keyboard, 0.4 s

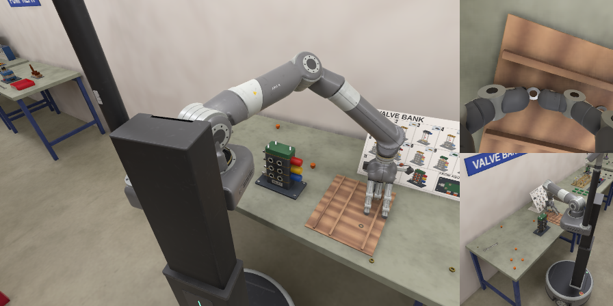R 492 855 800, -1 100 0, -38 0 -93, 8, tips 0 -20 158, 30 120 161, 0 11 160, -30 119 161. Base. Camera 860, -7 59 81, 99 12 0

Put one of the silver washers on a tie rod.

> a10 r47 w3 q4 x8 thumb 0 3 0 index 0 -11 7 middle 0 -1 0 ring 0 -11 7
